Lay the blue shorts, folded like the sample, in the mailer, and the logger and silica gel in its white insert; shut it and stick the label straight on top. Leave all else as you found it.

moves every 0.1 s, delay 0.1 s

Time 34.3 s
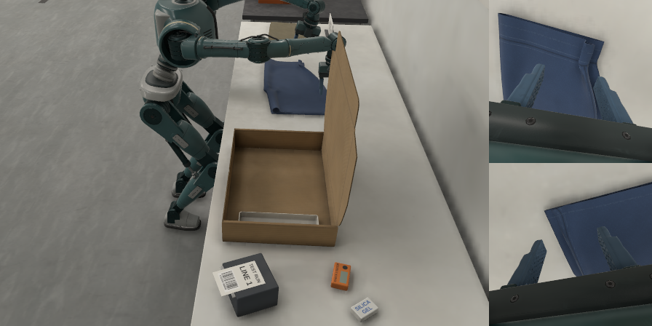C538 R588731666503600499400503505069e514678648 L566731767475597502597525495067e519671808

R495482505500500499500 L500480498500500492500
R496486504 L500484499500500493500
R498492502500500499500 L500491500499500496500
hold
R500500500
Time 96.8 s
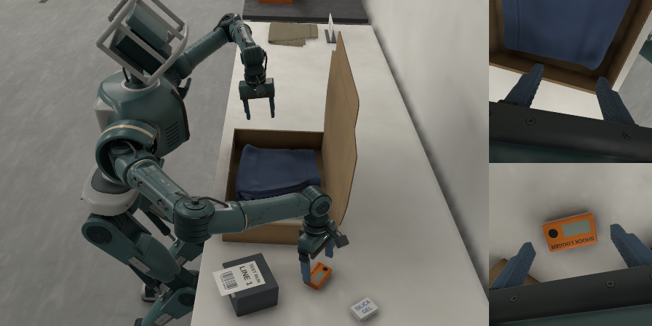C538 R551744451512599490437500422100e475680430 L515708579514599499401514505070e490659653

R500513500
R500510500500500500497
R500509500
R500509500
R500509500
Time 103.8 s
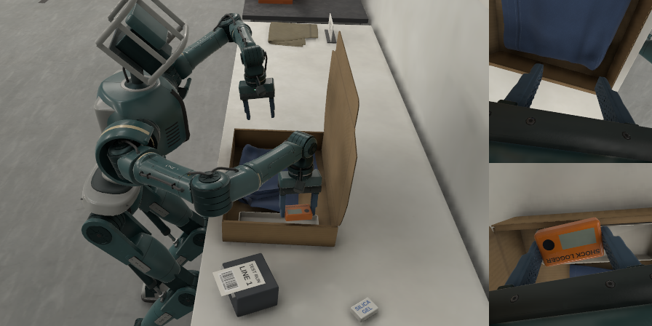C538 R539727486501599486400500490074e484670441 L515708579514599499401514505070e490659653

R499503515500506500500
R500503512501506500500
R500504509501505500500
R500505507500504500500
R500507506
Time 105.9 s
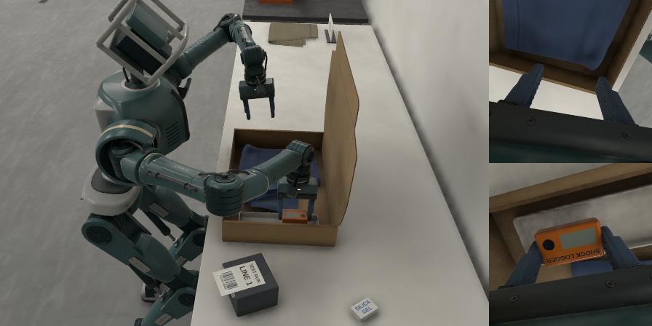C538 R539743496499599486400500505074e491677448 L515708579514599499401514505070e490659653

R500510500
R500508500
R500507500
R500506500
R500505500
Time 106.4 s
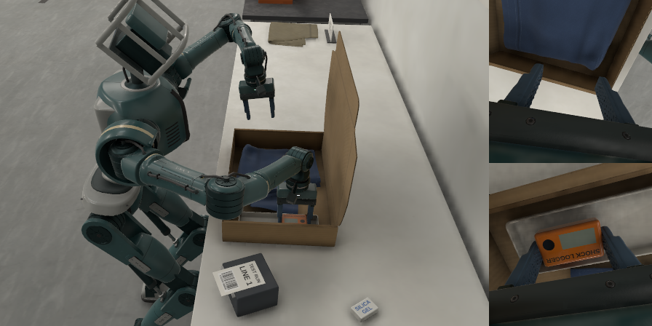C538 R539748496499599486400500505074e491679448 L515708579514599499401514505070e490659653

R500504500
R500503500
R500503500
R500503500
R499503500
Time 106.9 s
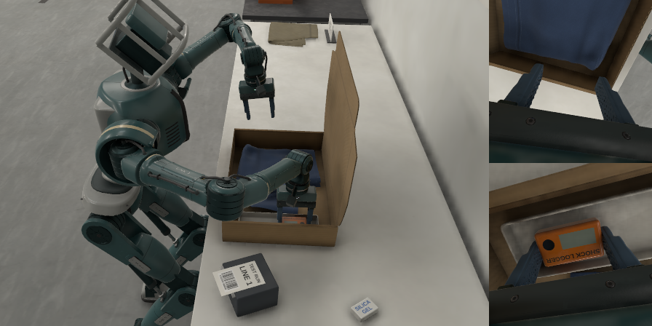C538 R539750496499599486400500505074e491681448 L515708579514599499401514505070e490659653

hold
R499503500
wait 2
R500501500500500499507
R500499500500500500510
R500499500499500500507
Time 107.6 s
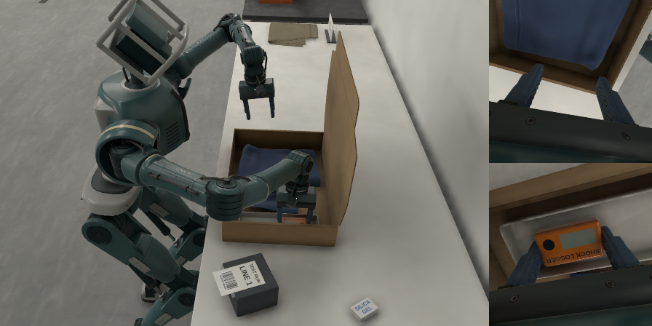C538 R539750496499599487400500505078e491681448 L515708579514599499401514505070e490659653

R500499500499500500507
hold
hold
hold
R500499500
R500495500
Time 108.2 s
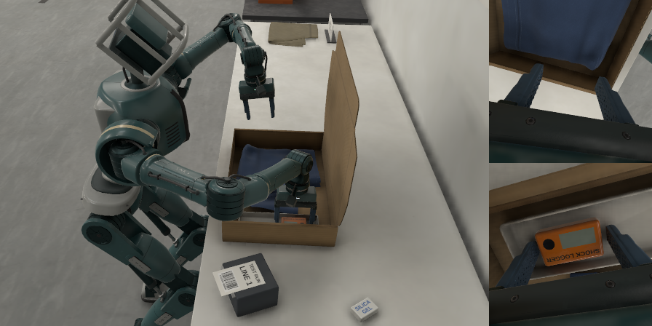C538 R539750496499599486400499505090e491681448 L515708579514599499401514505070e490659653

R500491500
R500485499
R500480498
R500476499
R500473499
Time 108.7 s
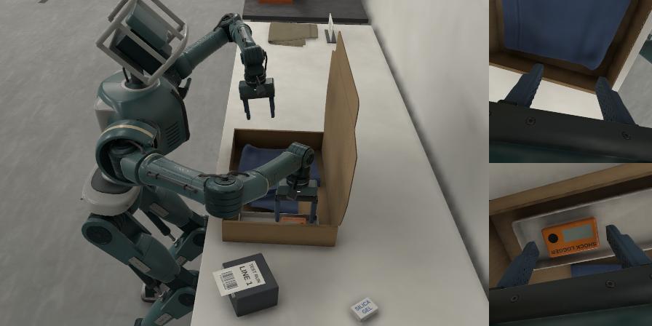C538 R539742495499599486400500505090e491678448 L515708579514599499401514505070e490659653

R500473499
R500473499e497484500
R500477498
R500481499500500500500
R500489500
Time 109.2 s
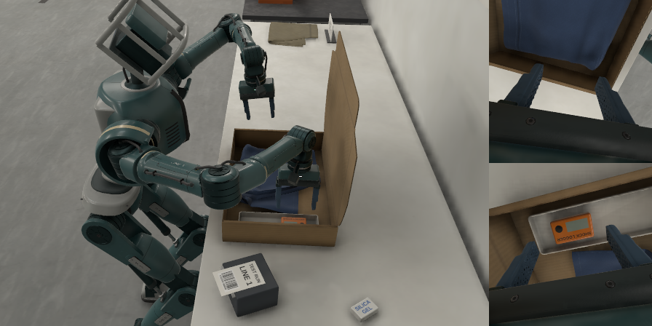C538 R538729495499599486400500505090e489671447 L515708579514599499401514505070e490659653

hold
hold
hold
R500499491499497500500
R500497482498494500500
R501496474497493500500
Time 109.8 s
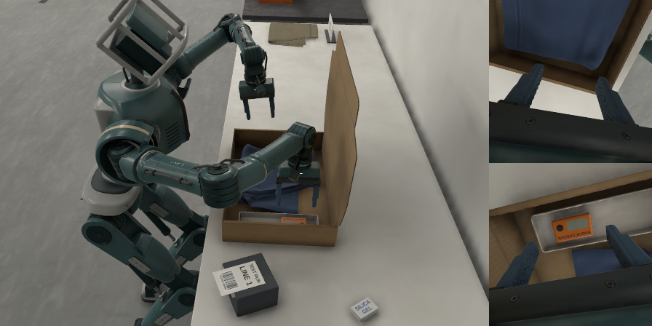C538 R538726493499599485400500503090e488669446 L515708579514599499401514505070e490659653

R502496470497493500500
R503496467497494500500
R504496464497494500500
R505496463497493500500
R506496463497493500500
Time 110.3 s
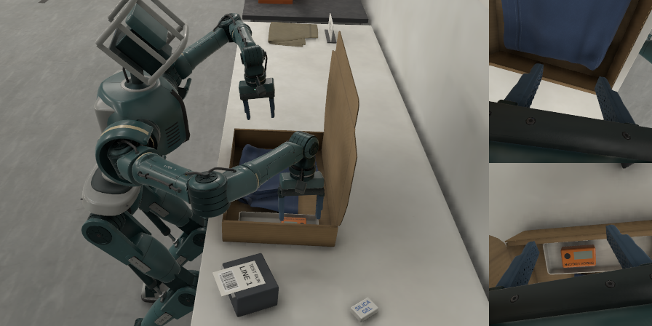C538 R540724476502598480400500490090e482669439 L515708579514599499401514505070e490659653

R507497465497493500500
R508498468497493500500
R510500470497493499500
R512501471498493499497
R515503471497493499500
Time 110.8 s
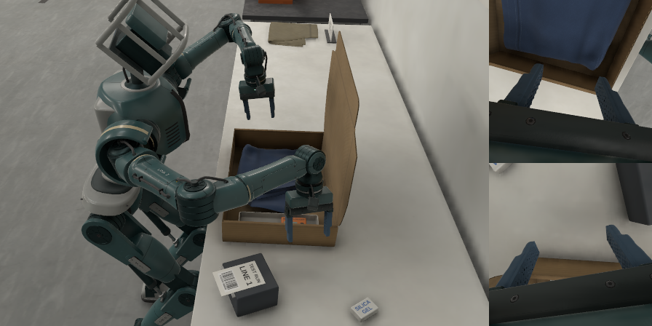C538 R544723458506597476403500477090e477670433 L515708579514599499401514505070e490659653

R518504471497492499500
R520505472497492499500
R522506472497493499500
R522507475497492499500
R521508477497492499497
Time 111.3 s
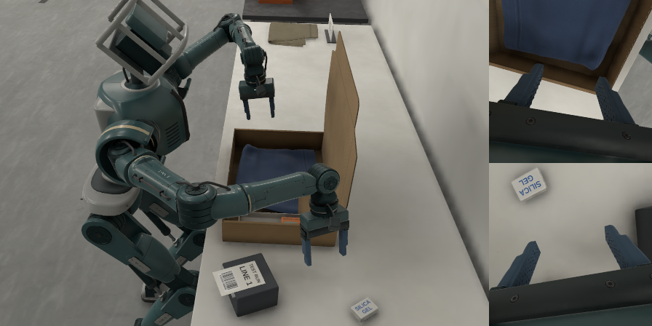C538 R554726442511596472407500463087e478673434 L515708579514599499401514505070e490659653

R520508481497492499500
R519508484498493499500
R518509487499495499500
R516511490499497499500
R515512492499498499500
